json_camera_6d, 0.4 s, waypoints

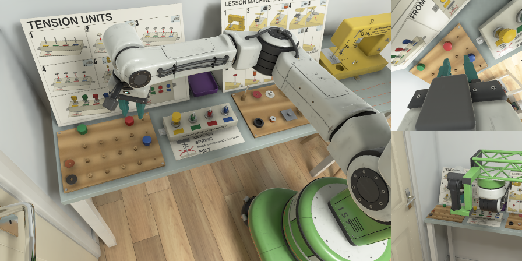R -175 -54 746, -11 55 83, 98 19 1, 34. Base. Camera 704, 12 -54 -83
{"arm": {"position": [-0.175, -0.054, 0.746], "rotation": [0.153, -0.816, 0.558, 0.982, 0.188, 0.006], "gripper": 0.034}, "base": [0.000, 0.000, 0.000]}

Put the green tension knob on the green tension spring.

{"arm": {"position": [-0.314, -0.039, 0.739], "rotation": [-0.297, -0.818, 0.493, 0.947, -0.186, 0.261], "gripper": 0.034}, "base": [0.000, 0.000, 0.000]}
